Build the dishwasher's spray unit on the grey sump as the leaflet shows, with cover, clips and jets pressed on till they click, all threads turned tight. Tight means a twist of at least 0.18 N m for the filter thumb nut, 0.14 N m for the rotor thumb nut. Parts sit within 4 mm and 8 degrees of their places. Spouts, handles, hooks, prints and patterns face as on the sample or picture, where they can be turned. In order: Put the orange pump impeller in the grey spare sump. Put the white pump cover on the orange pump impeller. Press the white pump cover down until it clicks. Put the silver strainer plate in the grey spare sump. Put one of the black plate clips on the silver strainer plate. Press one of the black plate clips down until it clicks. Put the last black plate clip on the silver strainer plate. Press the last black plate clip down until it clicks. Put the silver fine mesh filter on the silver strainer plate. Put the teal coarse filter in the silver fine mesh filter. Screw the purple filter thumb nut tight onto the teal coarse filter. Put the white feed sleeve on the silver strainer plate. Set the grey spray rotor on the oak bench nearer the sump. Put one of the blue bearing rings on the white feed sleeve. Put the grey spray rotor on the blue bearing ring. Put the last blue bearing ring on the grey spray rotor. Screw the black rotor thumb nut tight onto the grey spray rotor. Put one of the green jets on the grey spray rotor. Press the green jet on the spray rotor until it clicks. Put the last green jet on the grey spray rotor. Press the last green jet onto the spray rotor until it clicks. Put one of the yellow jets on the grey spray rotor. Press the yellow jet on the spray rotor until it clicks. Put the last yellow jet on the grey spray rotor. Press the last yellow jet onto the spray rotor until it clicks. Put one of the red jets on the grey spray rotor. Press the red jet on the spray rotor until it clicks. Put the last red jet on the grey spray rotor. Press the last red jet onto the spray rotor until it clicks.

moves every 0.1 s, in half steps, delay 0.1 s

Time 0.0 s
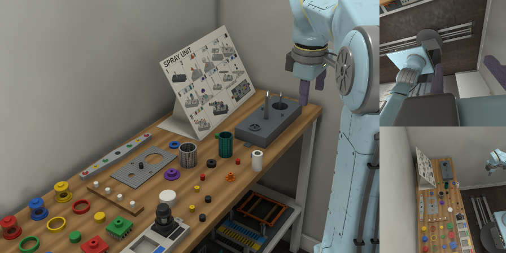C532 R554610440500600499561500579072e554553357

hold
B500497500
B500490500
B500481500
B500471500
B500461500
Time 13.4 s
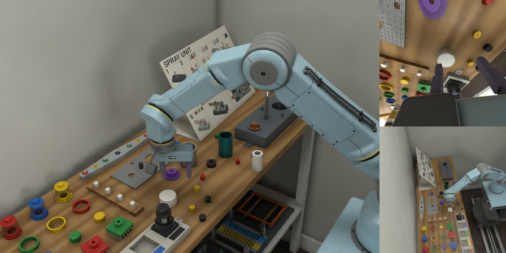C532 R472688473501600500600499492059e535591446

R478534478
R494524497e493512507
R500514500e498504510
R500508500
hold
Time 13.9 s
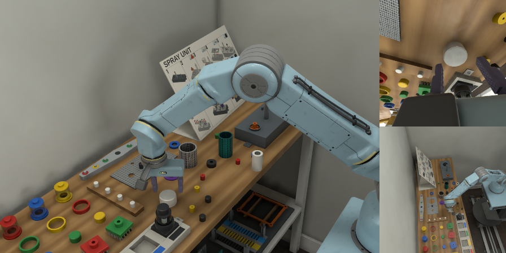C532 R469694470500600500600500492059e531595446

hold
hold
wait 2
R502512502
R503522505
R502528502
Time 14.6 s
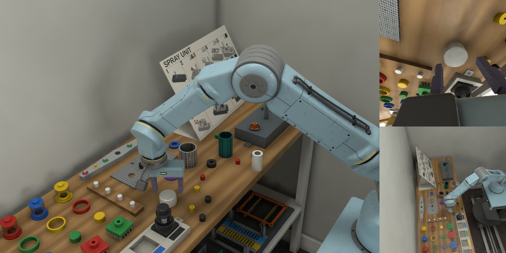C532 R469697471500600500600500492059e531596447

R500526500
R500524500
R500520502
R500512500
hold
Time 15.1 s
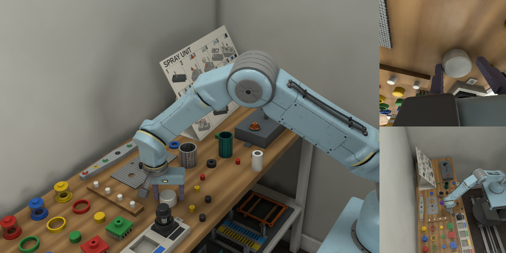C532 R469702471500600500600500492059e529599447

hold
R500500500500500500460
R500500500500500500460
R500500500500500500460
R500500500500500500460
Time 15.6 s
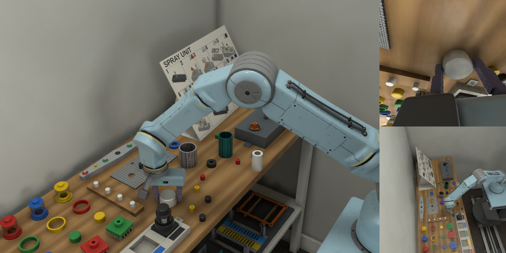C532 R469702471500600500600500492047e529599447

R500500500500500500490
R500500500500500500490
R500500500500502500490
hold
hold
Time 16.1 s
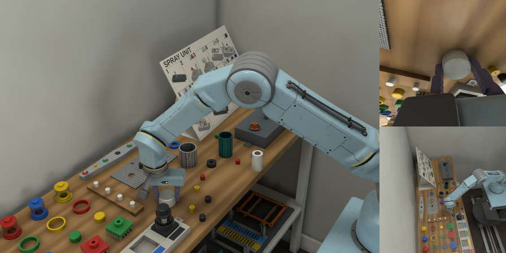C532 R469702471500600500600500491047e529599447

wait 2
R505478505500498500500
R514456515
R536444537500498500500
R555446557500496500500
R563448566500494500500
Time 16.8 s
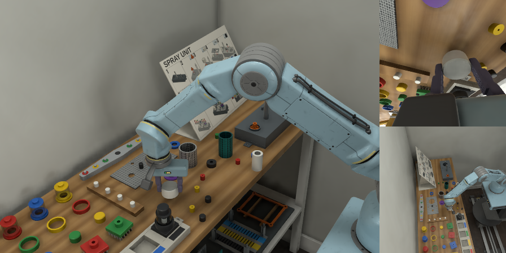C532 R475693477500600500600500493047e536590450

R565452566500494500500
R569460571500496500500
R574468576500496500500
R574478576500494498500
R574484576500494498500
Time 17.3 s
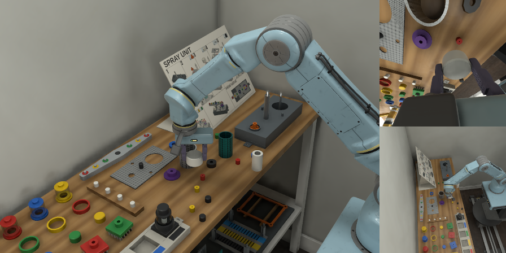C532 R493682496499600500600501498047e550581460

R574490576500494500500
R574492576500494500500
R574496576500494500500
R574498576500494500500
R575498578500494498500
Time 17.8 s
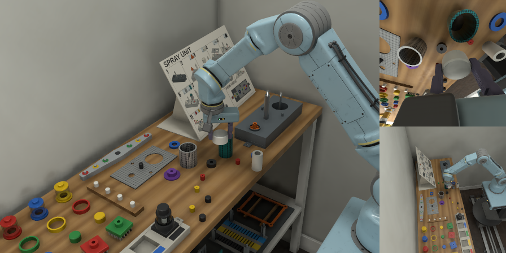C532 R513680517499600500600501504047e561579471

R574500576500494498500
R572502576500494500500
R572500576500496500500
R570504573500496500500
R562510564500496500500
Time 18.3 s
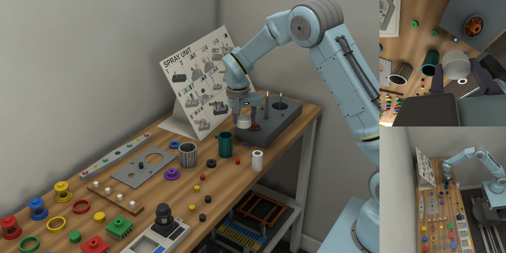C532 R533680538500600499600500509047e570581482

R539518542502496500500
R516522515
R502518502
R500510502
R500506500
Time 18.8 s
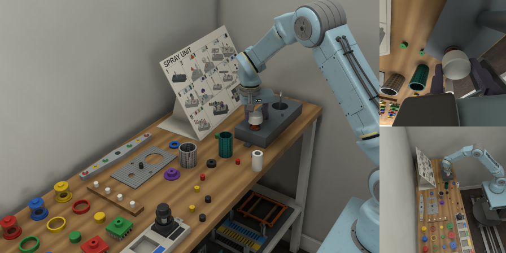C532 R541684545499600500599501512047e572583487

hold
hold
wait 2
R498510500
R498522498
R498524498
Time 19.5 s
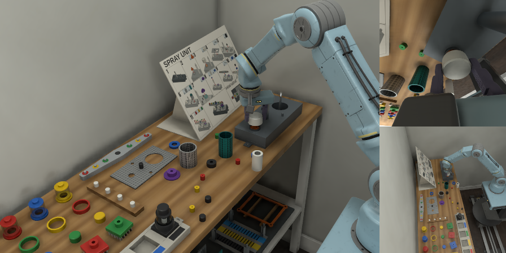C532 R540686545499600500599501512047e571584488

R500520500
R500514502
R500512500
R500510500
hold
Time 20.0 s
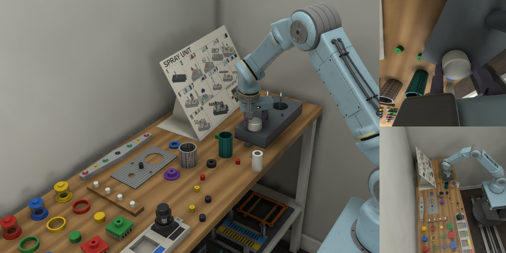C532 R540691545500600500599500512047e570586489

hold
R500502500500500500510
R500502500500500500507
hold
hold
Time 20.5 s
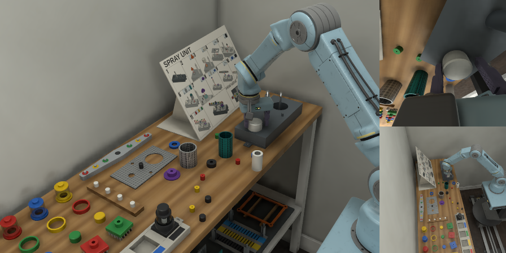C532 R540691545500600500599500512057e570586489

R500498500
R498488500
R496478499
R498474500
R500478500
R500486500
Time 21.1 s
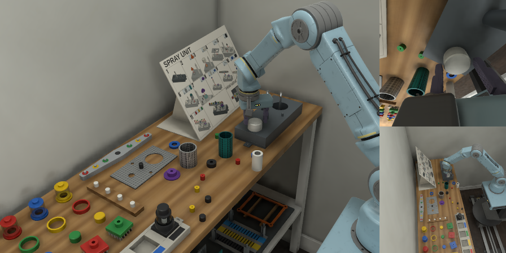C532 R540686545500600500599500512054e571584487

hold
hold
R500500498500500500466
hold
hold
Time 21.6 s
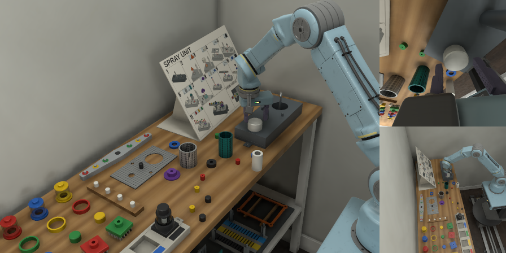C532 R540685545500600500599500512046e571584487

hold
hold
hold
R500502502
R500512502
R500522500e502512513
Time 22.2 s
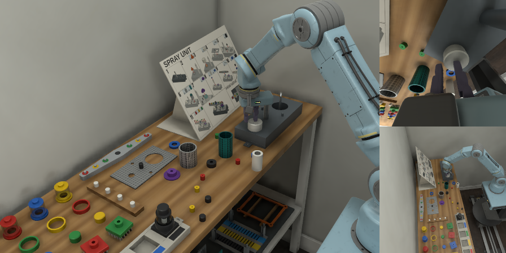C532 R540686545500600500599500512020e571584487

R500526500
R500534500
R500534498
hold
hold
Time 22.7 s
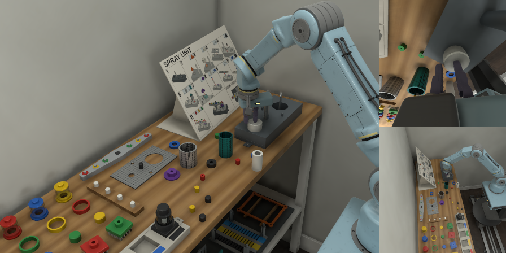C532 R540687545501600501599499512019e571585488

R500524498
R500516498
R500504498
R500494498
R500482498
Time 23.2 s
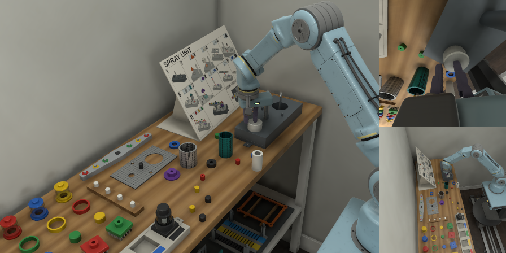C532 R540687545501600500599499512020e571584487

R498472500500502502500
R487464496500506502500
R472464489498510502500
R445480478498520500500
R420500470498532500500
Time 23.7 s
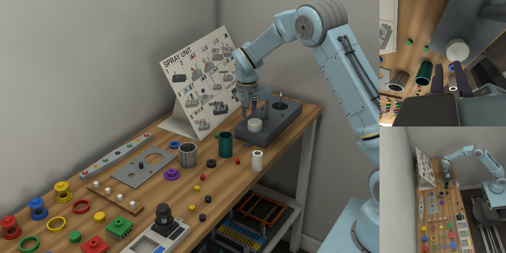C532 R536678543499600499600501506020e570582483

R407510465498536500500
R409510465498536502504
R409510465496536501500
R409510465496536501500
R409512465498534502500
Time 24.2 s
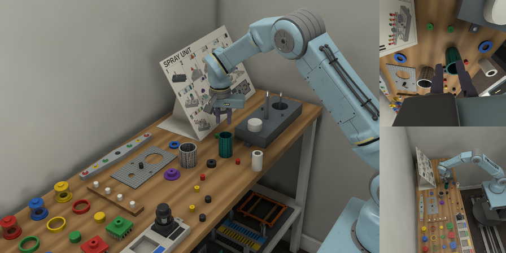C532 R511681534499600497596500472024e554589478

R411510466498534502500
R409510465497536504500
R411510466498534502500
R409510465498534502500
R407510465497536504500
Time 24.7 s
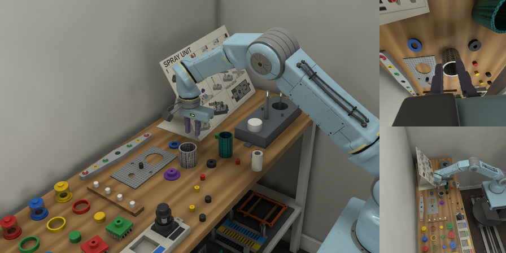C532 R487683524497600495582499443024e540600473

R409510465499536504500
R409510465499534504500
R407510465497534504500
R410512468497534504500
R428526473500528502500
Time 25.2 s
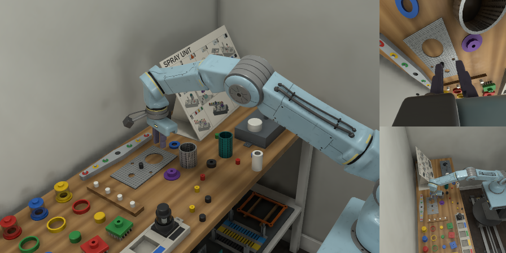C532 R462686515493600495558500419024e527616468

R445538478500522502500
R467538490500512502500
R488528498
R498516500
R500510500
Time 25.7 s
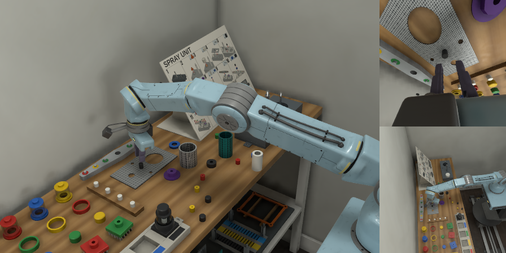C532 R452694511492600495547500412024e523627468

hold
hold
R500500500
hold
hold
R502512502
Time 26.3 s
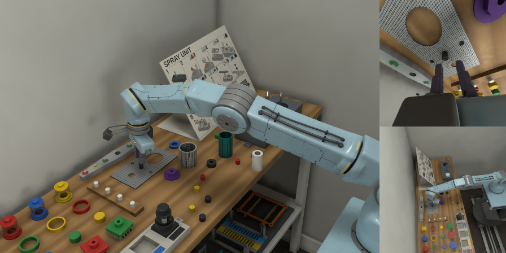C532 R452695511491600495547500412024e522628468

R501524506500502500500
R501530506
R500526502
R500522500
R500520500
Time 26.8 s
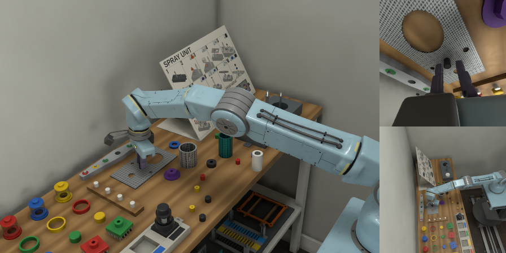C532 R452702512491600495546500411024e522631469

R500512500
hold
hold
R500498500500500500476
hold
hold
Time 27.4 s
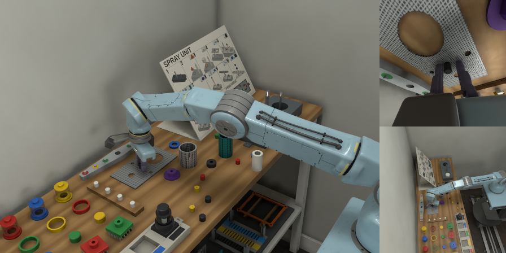C532 R452703512491600495546500411015e522632469

hold
hold
hold
hold
hold
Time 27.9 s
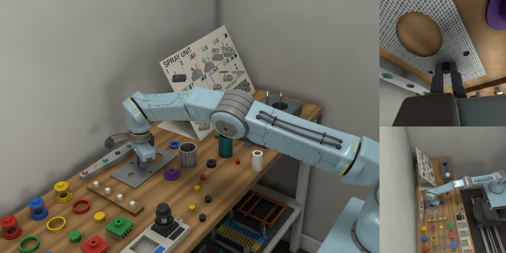C532 R452703512492600495546500411013e522632469

R500476500
R504448501
R520422504
R539412509
R564420516
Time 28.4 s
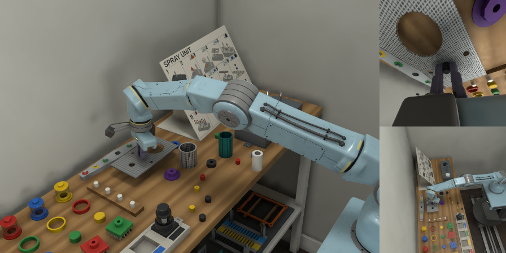C532 R456689513491600495546500411013e525620467

R586436519
R595446523
R597450523
R597456527
R598458532
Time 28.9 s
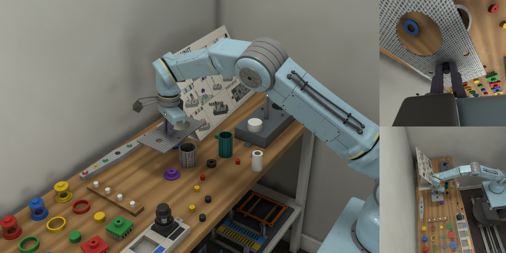C532 R480674519491600496547500412013e539595466

R595464539
R594468543
R595472549
R592474551
R592478553
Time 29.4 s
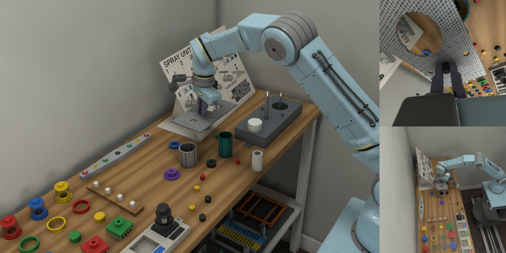C532 R506665531491600496547500412013e554583470

R592480555
R589482559
R589486561
R588486562
R588486562
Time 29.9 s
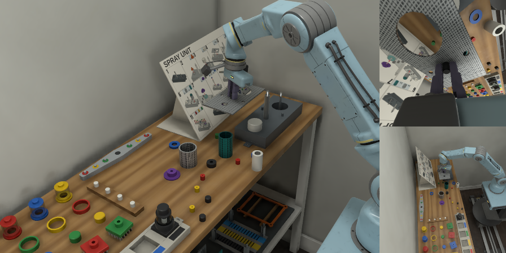C532 R531660547491600496547500412013e565581478

R586486562
R586486564
R588488562
R587490560
R579502557500500498500e541520546
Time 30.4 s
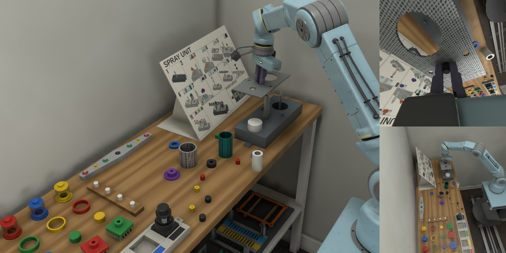C532 R555657564491599495547500412013e576583489

R568516551
R541526530
R514526511
R500520500500500500500
R498512500
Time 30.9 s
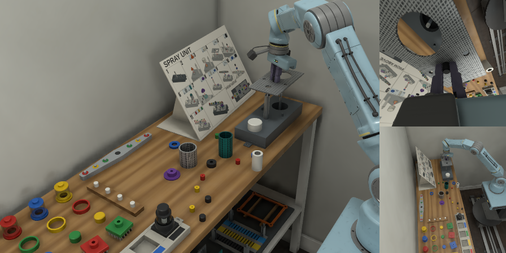C532 R564663571492600495547500412013e580588496

R500504500
hold
R500500500
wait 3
R498514500
R498528502
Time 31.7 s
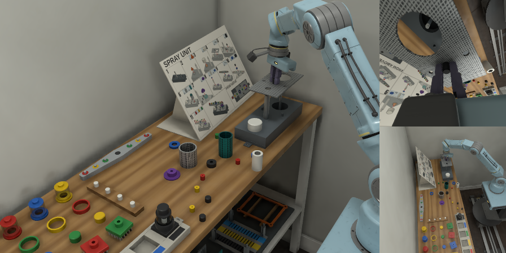C532 R564664571491600495547500412013e580588496

R498528502
R500522500
R500526500
R500538500
R500548500
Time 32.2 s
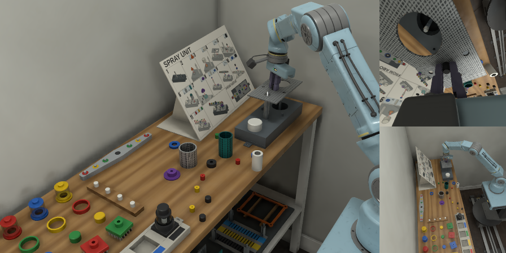C532 R564672572491600495547500412013e579591498

R500554500
R500556502
R500556500
R500542500
R500528500
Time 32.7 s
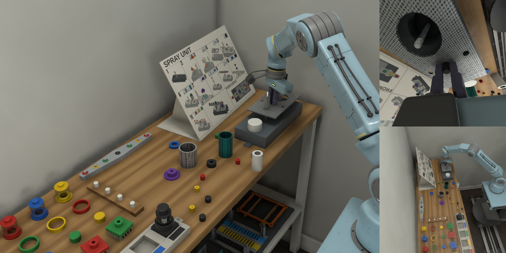C532 R564686572491600495547500412013e577596502

R500518500
R500516500
R500514500
R500514500
hold
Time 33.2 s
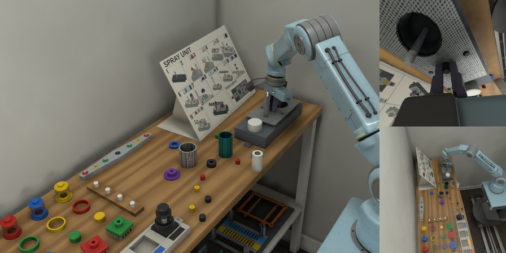C532 R564691572491600495547500412013e577599503

hold
hold
R500502500500500500510
R500502500500500500507
hold
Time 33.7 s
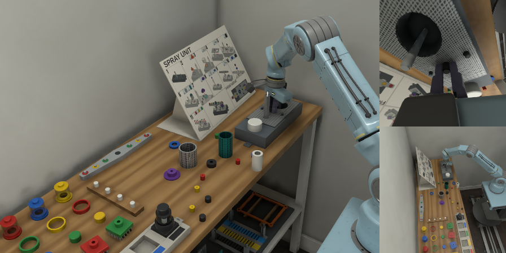C532 R564692572492600495547500412019e577599503

hold
R500488502
R497468504
R504458489500498500500
R519466463500490500500
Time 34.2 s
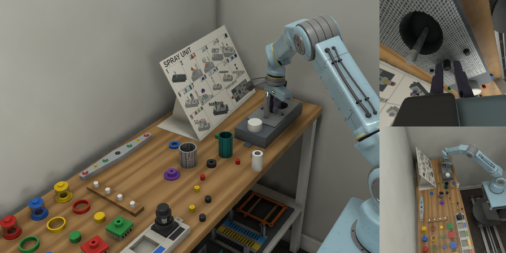C532 R564688572491600495547500412020e577596502

R529474438500484498500
R533476418500480498500
R519482404500478498500
R496490400500478498500
R469498401500476498508
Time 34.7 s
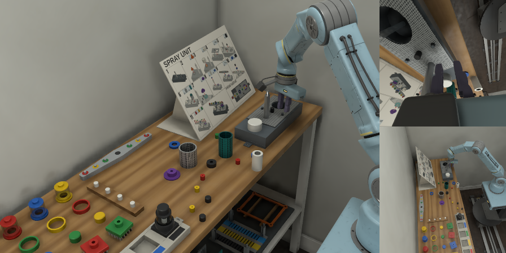C532 R570681552493600495561500421020e581579487

R455504409500472498500
R448506416500468498500
R439510420502468498500
R433510419502472498500
R430512423500474498500
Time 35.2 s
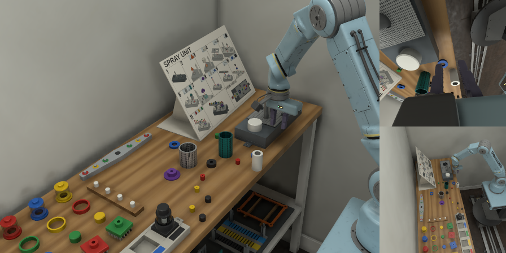C532 R556683528496600496580500440028e576572474

R430512427500474498500
R430514425502476498500
R428514424502476498500
R428514426502476498500
R430514427502476500500
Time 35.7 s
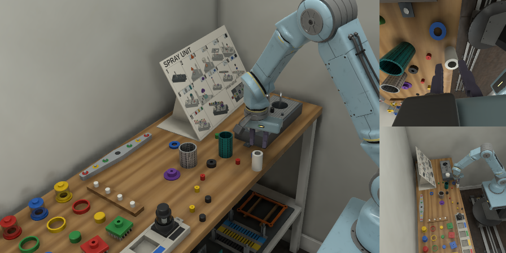C532 R537686507499600497592500461028e566572464

R430512425502476500500
R428512424502476500500
R426514424502474500500
R428514426502474500500
R430512427502476498500
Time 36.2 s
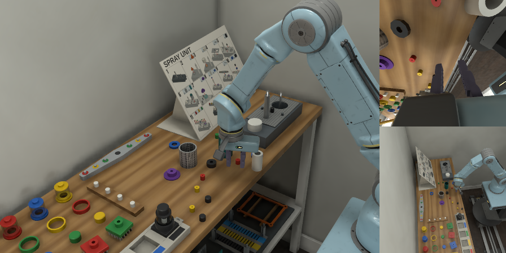C532 R516690485500600499599500485028e556574454

R430516427502476498500
R437518434502478500500
R452524451500484500500
R476528477500492500500
R493524493
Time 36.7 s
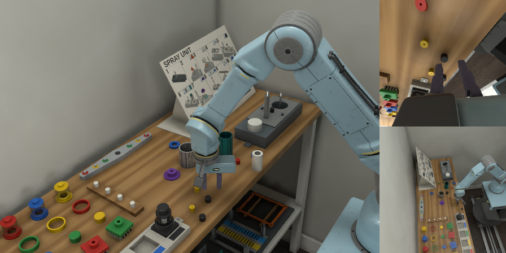C532 R502695470501600500600499502028e546579447

R500512498
R500504500
hold
hold
hold
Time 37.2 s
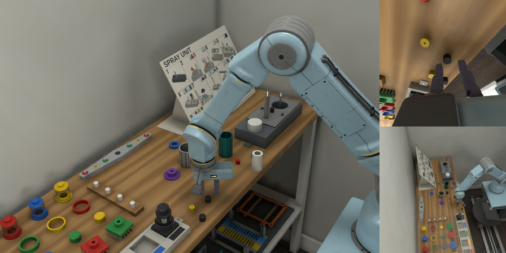C532 R501698470500600500600500502028e545580447

R500510502
R498518502
R498522502
R500522500
R500522500
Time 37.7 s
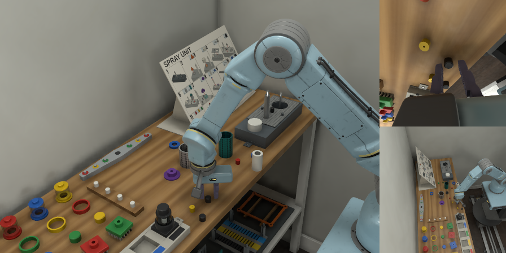C532 R501702470500600500600500502028e543583448

R500518500
R500510500
hold
R500502500500500500490
R500502500500500500490
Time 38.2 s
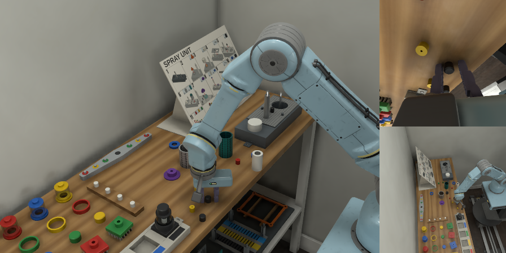C532 R501704470500600500600500502025e542584449

R500502500500500500475
hold
hold
hold
hold
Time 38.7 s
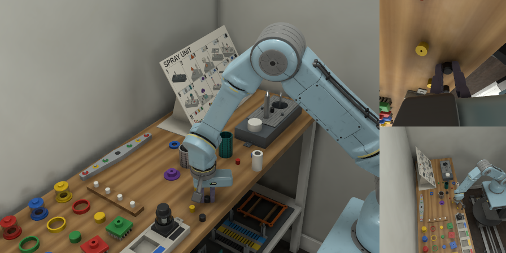C532 R501704470500600500600500502017e542584449

hold
R503482507
R509462520
R524454547e540472525
R538460574
